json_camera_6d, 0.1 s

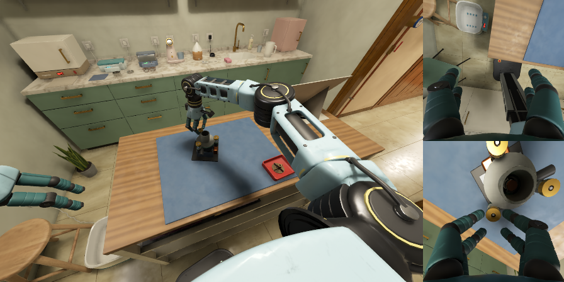R -69 -63 693, 0 68 73, -50 63 -59, 28, tips 18 -22 131, 19 22 131, -19 21 131, -19 -21 131. L -329 134 261, 0 69 73, 88 -34 33, 112, tips 19 66 131, 19 -66 131, -19 -66 131, -19 66 131. Base. Head -28 47. Camera 578, 0 -69 -73
{"right": {"position": [-0.069, -0.063, 0.693], "rotation": [0.865, 0.365, -0.343, -0.501, 0.633, -0.591], "gripper": 0.028, "thumb": [0.018, -0.022, 0.131], "index": [0.019, 0.022, 0.131], "middle": [-0.019, 0.021, 0.131], "ring": [-0.019, -0.021, 0.131]}, "left": {"position": [-0.329, 0.134, 0.261], "rotation": [-0.475, -0.639, 0.605, 0.880, -0.345, 0.327], "gripper": 0.112, "thumb": [0.019, 0.066, 0.131], "index": [0.019, -0.066, 0.131], "middle": [-0.019, -0.066, 0.131], "ring": [-0.019, 0.066, 0.131]}, "base": [0.000, 0.000, 0.000], "head": [-0.494, 0.812]}

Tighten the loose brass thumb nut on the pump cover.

{"right": {"position": [-0.072, -0.058, 0.688], "rotation": [0.987, 0.115, -0.108, -0.158, 0.721, -0.674], "gripper": 0.029, "thumb": [0.018, -0.022, 0.131], "index": [0.019, 0.022, 0.131], "middle": [-0.019, 0.022, 0.131], "ring": [-0.019, -0.021, 0.131]}, "left": {"position": [-0.329, 0.134, 0.261], "rotation": [-0.475, -0.639, 0.605, 0.880, -0.345, 0.327], "gripper": 0.112, "thumb": [0.019, 0.066, 0.131], "index": [0.019, -0.066, 0.131], "middle": [-0.019, -0.066, 0.131], "ring": [-0.019, 0.066, 0.131]}, "base": [0.000, 0.000, 0.000], "head": [-0.491, 0.812]}
